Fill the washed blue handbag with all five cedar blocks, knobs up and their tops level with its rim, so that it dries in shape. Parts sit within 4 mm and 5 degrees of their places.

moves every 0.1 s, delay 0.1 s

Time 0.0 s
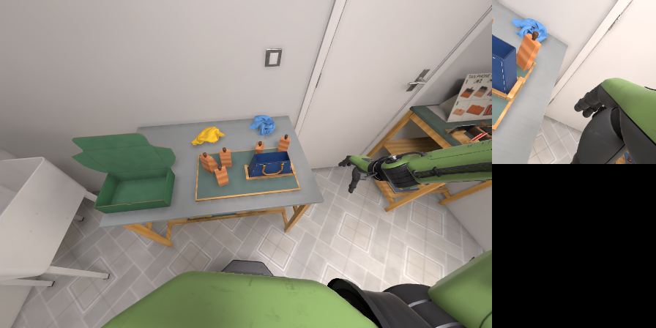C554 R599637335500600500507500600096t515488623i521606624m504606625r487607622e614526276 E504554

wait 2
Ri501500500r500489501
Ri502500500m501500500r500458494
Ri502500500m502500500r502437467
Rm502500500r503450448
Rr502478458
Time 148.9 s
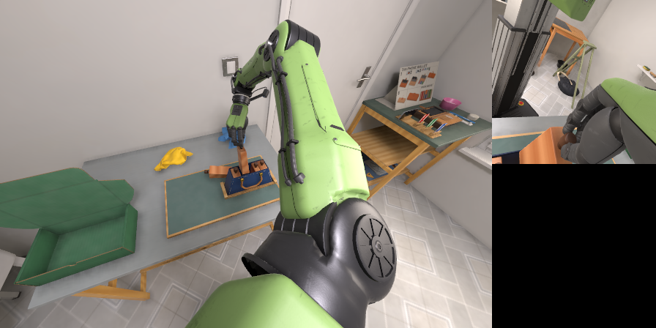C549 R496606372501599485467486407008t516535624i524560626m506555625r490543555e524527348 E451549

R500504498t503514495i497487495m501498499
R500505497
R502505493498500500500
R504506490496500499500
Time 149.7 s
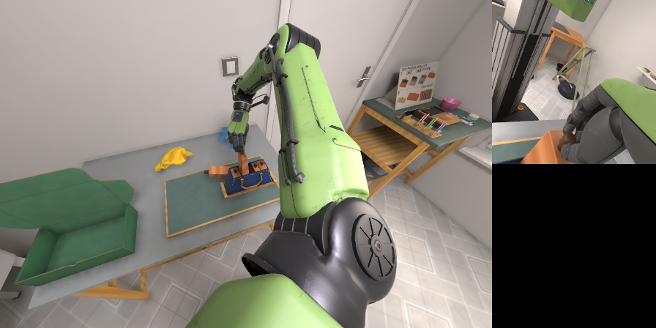C549 R497612368502598482467484407008t516535624i524560626m507555625r490543555e525528348 E451549

R500515497502500501500
R500516498502500501500t502510497i498491497m500499500
R500516497503500501500
R499514497
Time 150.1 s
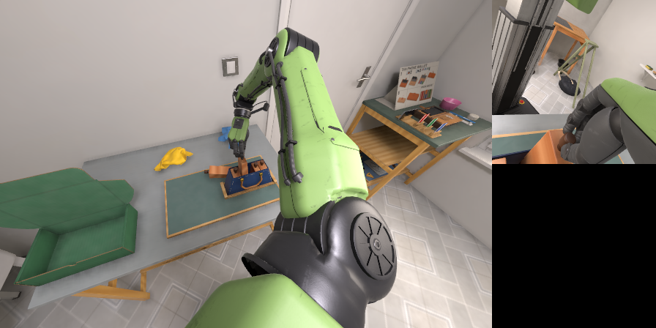C549 R497619367500599486467487406008t516535624i524560626m507555626r490543555e525530349 E451549

R499508498502500500500
hold
hold
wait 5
R501502500
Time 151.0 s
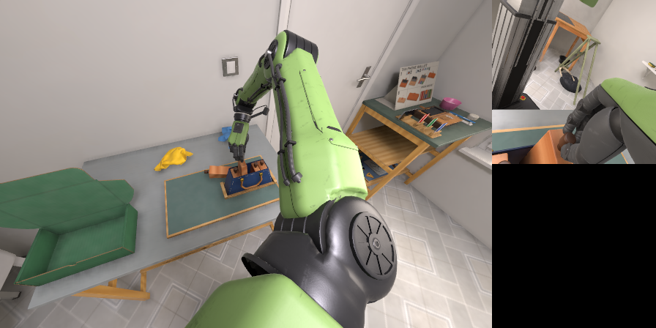C549 R497621367500599487467488406008t516535624i524560626m507555626r490543555e525530349 E451549

R501508500e501509500
R500517499e500517500
R500524499t501509497e500523500
R500526500t501510497i498490496e499524500
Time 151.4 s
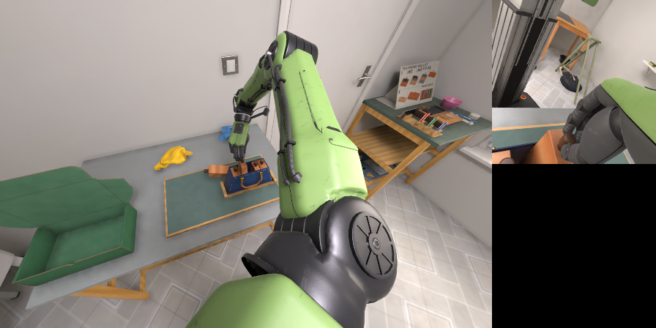C549 R497621367500599487467488406008t516535624i524560626m507555626r490543555e525532349 E451549

R500525500t502512496i498489496m500498499e500524500
R499520500t502513496i497488496m500497499e500522500
R499511500t502514495m500497498e501515499
hold
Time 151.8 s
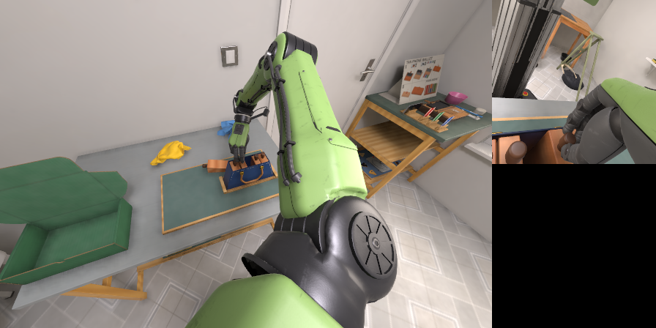C549 R497621367500599487467488406008t516535624i524560626m507555625r490543555e525531349 E451549

Ri498488495
hold
hold
hold
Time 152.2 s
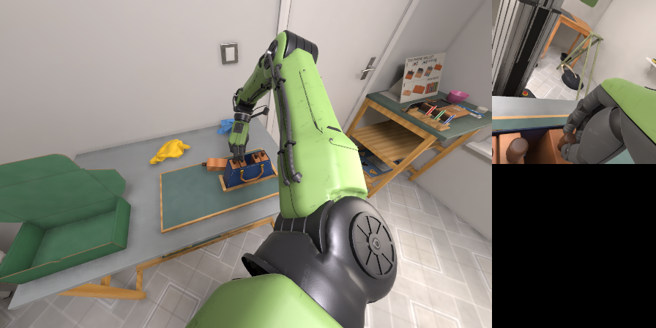C549 R497621367500599487467488406008t516535624i524560625m507555625r490543555e525530349 E451549

Rt501507498i499494498m500499499
Rt500500501i500500501m500500501
Rt500498500i500501500m500502500
Rt500497500i500502500m500503500
R500499499t500497499i500503499m500505499
R500498500t500493500i500508500m500512500r500499503
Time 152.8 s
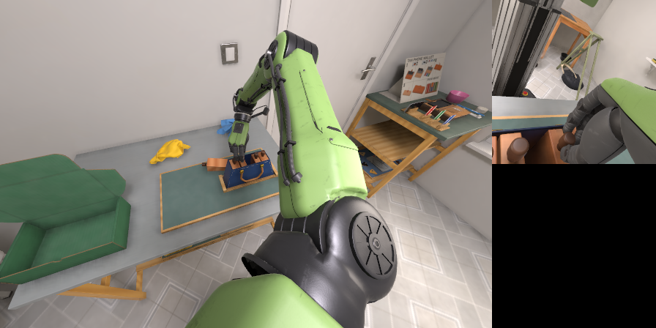C549 R497621367500599487467488406013t516532624i525563626m507557625r490543555e525530349 E451549

R500495500499501500500t500490500i499510500m500518500r500499505
R500491500i499507500m499517500r500499505
R500486500498501501500m499512500r500499505
R500483500497501501500m499504500r500499505
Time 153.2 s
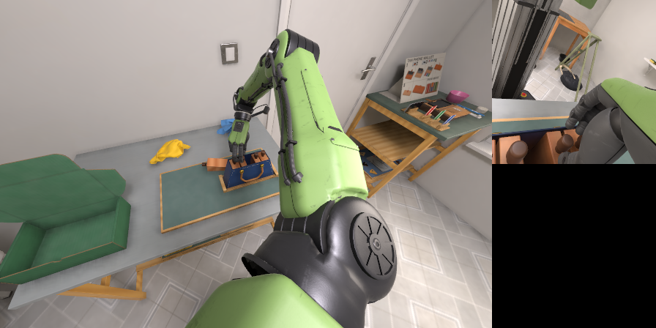C549 R497617367500599485466486407038t516522624i524572625m506578625r490542561e526529348 E451549

R500484500497500500500m500496500r500499504
R500488500m501494500r500499503
R500493500
hold
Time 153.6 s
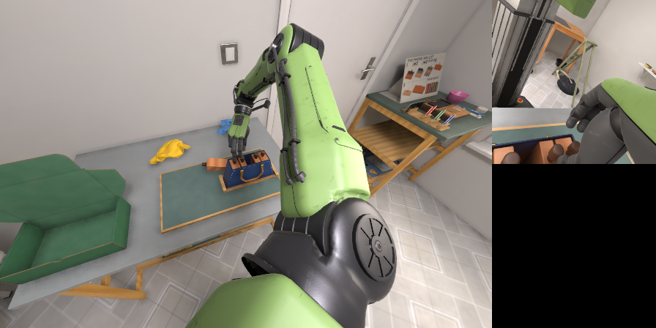C549 R497612367499598482466483407037t515521624i524572625m506574625r490540565e527528348 E451549

R500500500500500500500
hold
R500500499
hold
R500498500
R500494500e501495500
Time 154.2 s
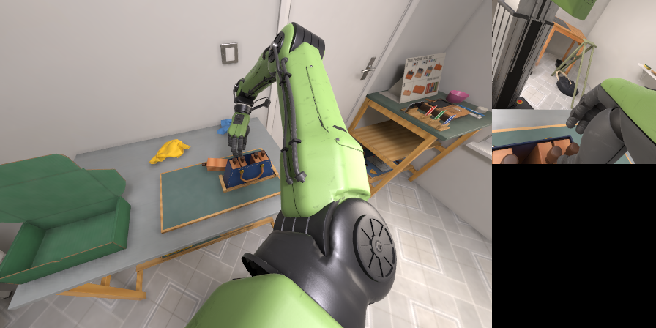C549 R497612367499598482466483408036t515521624i524572625m507573625r490540566e527528348 E451549

R500488500e500488500
R500481499e500481500
R500476499e501477500
R500472499e501475500
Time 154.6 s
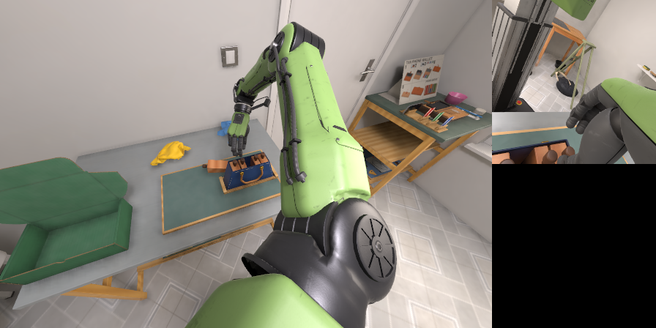C549 R497612367499598482466483408036t516521624i524572625m507573625r490540566e527526348 E451549

R501471499e502475499
R501473500e501476500
R501476500e501477500
R500476499e500477500
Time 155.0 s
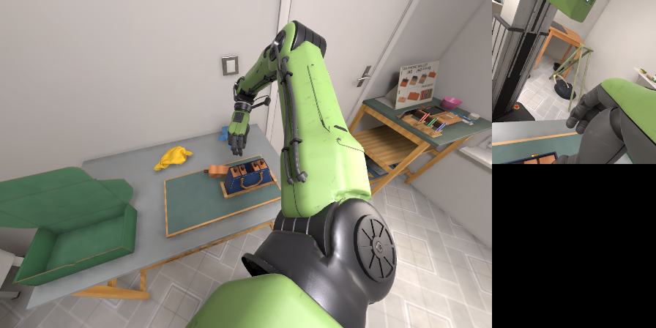C549 R497610367499598481466482408036t516521624i524572625m507573625r490540566e527526348 E451549

R500477499e500477500
R500477499e500477500
R500477499e500477500
R500476499e501477500
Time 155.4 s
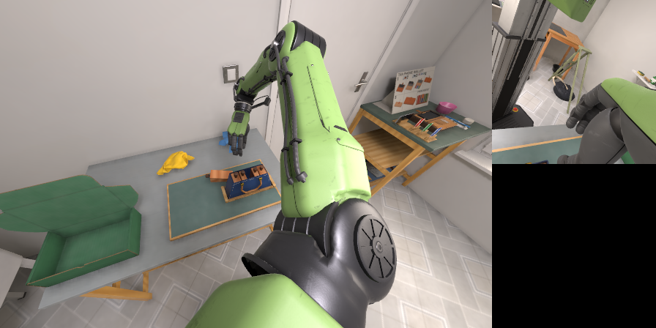C549 R497611367499598482466482408036t516521624i524572625m507573625r490540566e527526348 E451549

R501476499e501477500
R501477499e501478500
R501481499e500479500
R500486500e499483501
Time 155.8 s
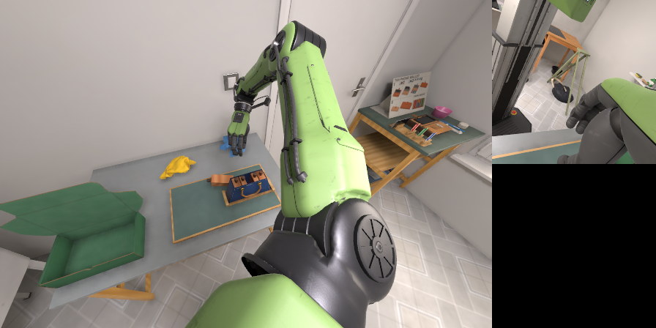C549 R497611367499598482466482408036t516521624i524572625m507573625r490540566e527526348 E451549

R500493500
hold
hold
hold
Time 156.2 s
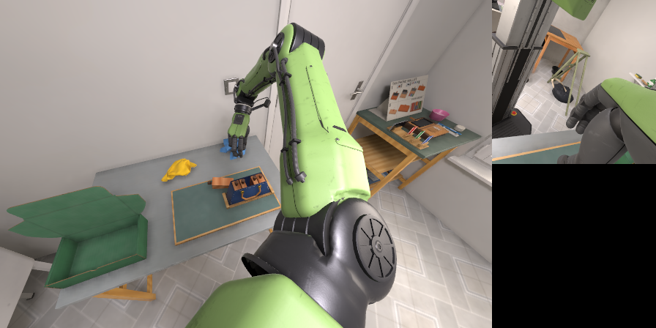C549 R497612367499598482466483408036t516521624i524572625m507573625r490540566e527528348 E451549

hold
hold
B500500505
B500500515
B500500529
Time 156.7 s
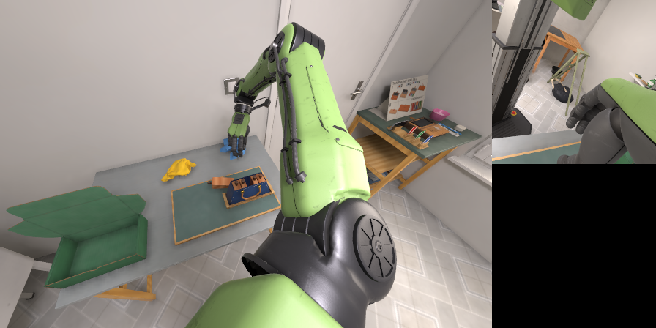C549 R497612367499598482466483408036t516521624i524572625m507573625r490540566e525528348 E451549

R498499499 B500500543
B500500555
B500500565
R498500499 B500500571
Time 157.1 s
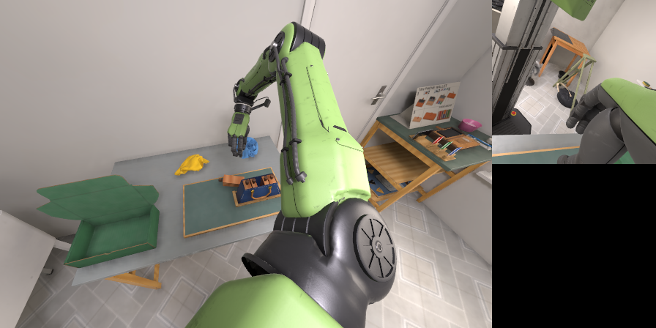C549 R497612367499598482466483408036t516521624i524572625m507573625r490540566e523527348 E451549

R499500499500499500500 B500500576
B500500578
B500500577
B500500573
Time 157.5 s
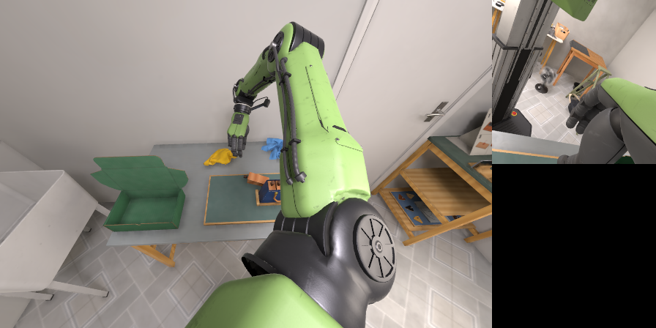C549 R497612367499598482467483407036t516521624i524572625m507573625r490540566e523527348 E451549

B500500567
B500500559
B500500549
B500500536
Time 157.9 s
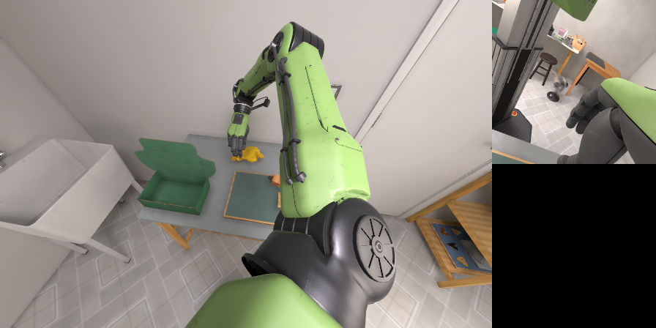C549 R497612367500598482467483407036t516521624i524572625m507573625r490540566e524527348 E451549

R501500500 B500500522
B500500509
R502500500500501501500
hold
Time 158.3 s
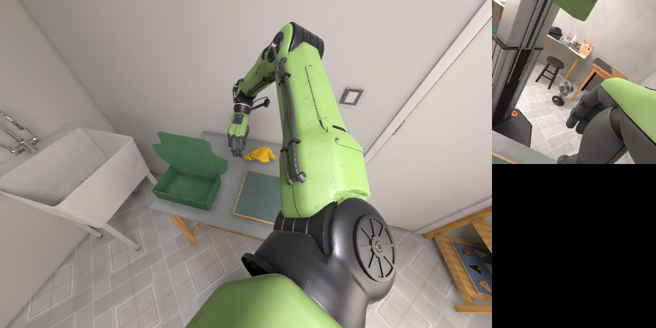C549 R497612367500598482467483407036t516521624i524572625m507573625r490540566e527527348 E451549

R501499500
hold
hold
hold
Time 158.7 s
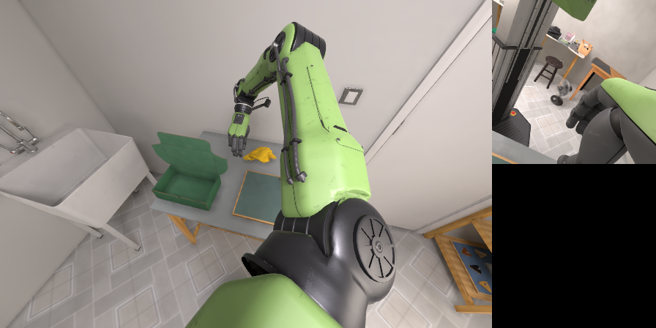C549 R497612367499598482466482407036t516521624i524572625m507573625r490540566e527527348 E451549

R500500500
hold
hold
R501501500500501499500t499498500i500502500m500501501
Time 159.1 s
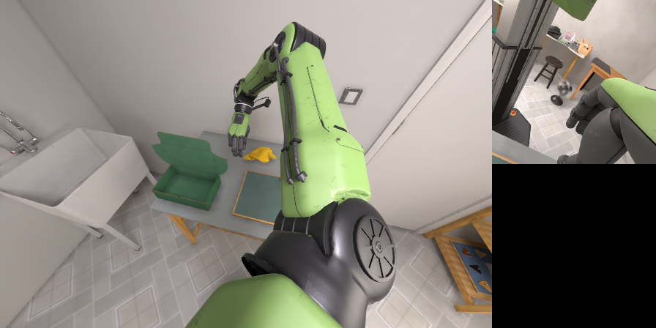C549 R497612367499598482466483407036t516521624i524572625m507573625r490540566e527527348 E451549

R510509504499507497500t499490500i500510500m500510501
R519517508499514494500t500482500i500518500m500518500
R526521509499518493500t500482500i500518500m500518500
R527521507498519494500
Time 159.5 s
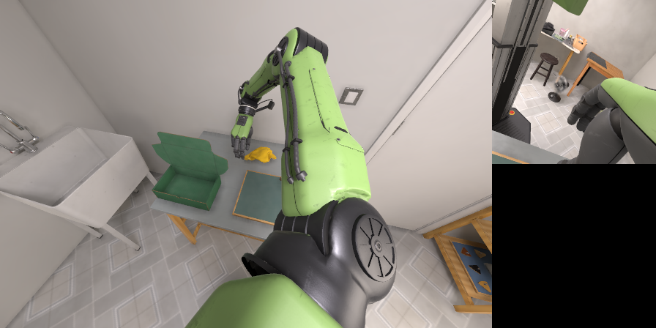C549 R503616369502598481453484413062t515509624i524586626m507586626r490540566e533532349 E451549

R527522504498519494500
R525522503499519495500t500498500
R524522504500519496500
R522522504501519497500
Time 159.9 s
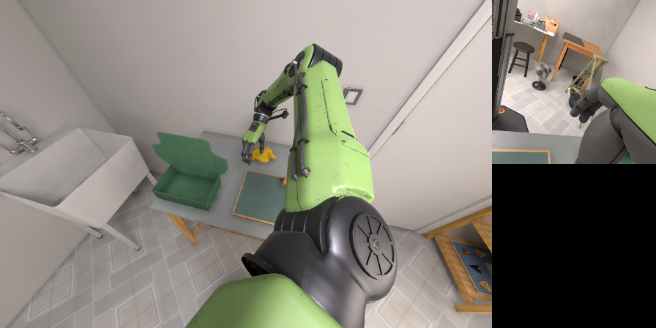C549 R514626371503597478430486430078t515500624i524593626m507593626r490540566e544538349 E451549

R520523506502520497500
R518523507504519498500
R515523508505519498500
R513524509506519498500
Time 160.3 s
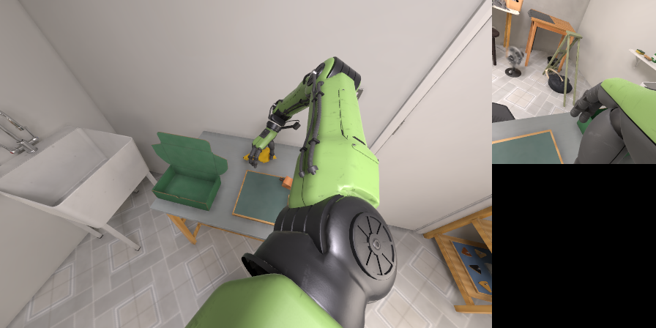C549 R522635373501598480413491452078t515500624i524593626m507593626r490540566e555543346 E451549

R512525509507518499500
R511526509508518499500
R511526507508518499500
R510526506508518499500
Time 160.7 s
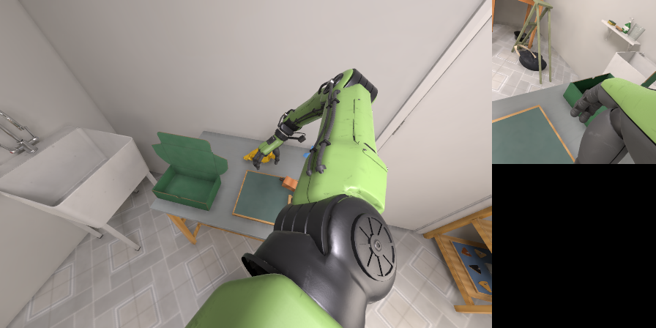C549 R527646377499600490403497477078t515500624i524593626m507593626r490540566e564548342 E451549

R509526505509518499500
R508525504509518499500
R508523504509518499500
R508521504509518499500
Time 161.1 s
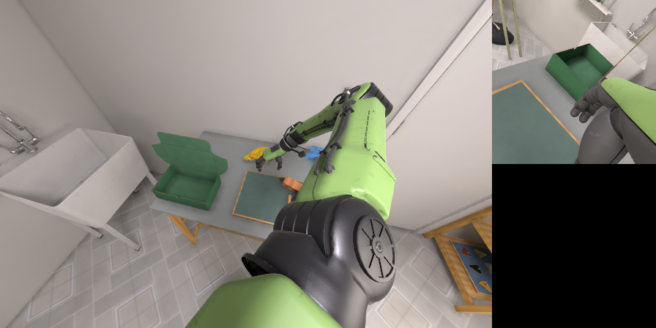C549 R531657379499600502400499502078t515500624i524593626m507593626r490540566e573554337 E451549

R508519504509518499500
R508518504509518499500
R507515505509518499500
R508513505508518499500
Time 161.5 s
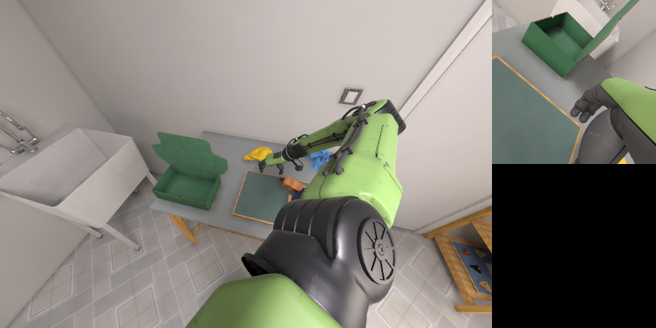C549 R535665382503599514404499528078t515500624i524593626m507593626r490540566e581561331 E451549

R508511507508518498500
R509509508508518498500
R510507509508518497500
R511506509508518497500
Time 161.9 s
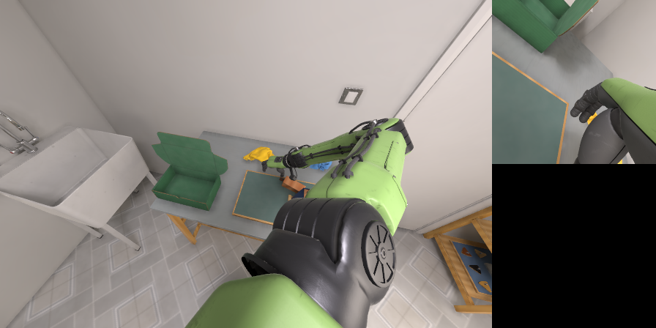C549 R539669386512596525416497555078t515500624i524593626m507593626r490540566e586569325 E451549

R511505510507518497500
R512503510507518497500
R513502511507519497500
R514501510507519497500
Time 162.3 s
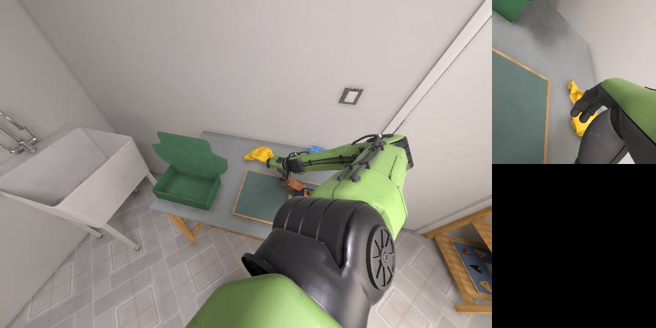C549 R544670389522593529431494572078t515500624i524593626m507593626r490540566e588576320 E451549

R515501509506519497500
R515500508505518497500
R516500508505519496500
R516500508504519496500
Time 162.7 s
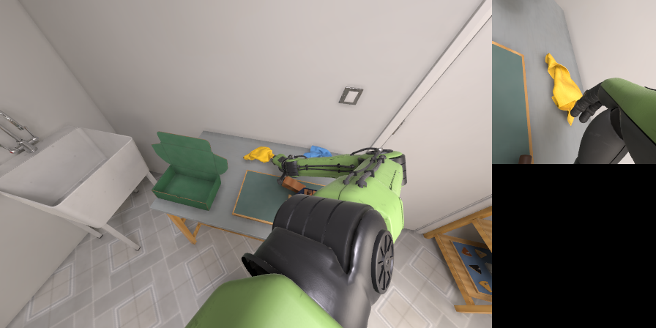C549 R551670393534590528453490588078t515500624i524593626m507593626r490540566e587585316 E451549

R515500507503519496500
R514499505503519496500
R514499503502519496500
R513499502501519496500
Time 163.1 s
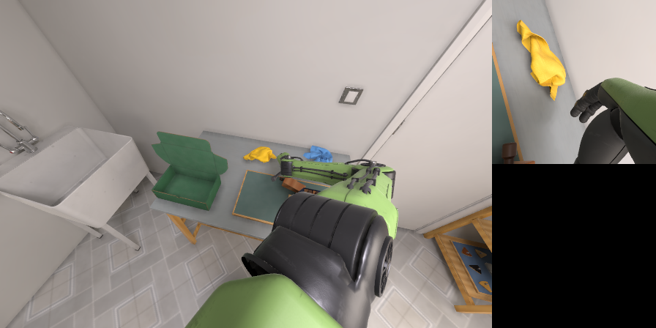C549 R558670395546586521479488597078t515500624i524593626m507593626r490540566e583594314 E451549

R512499500500520496500
R511499498499520497500
R510499495498519497500
R508499493497519497500
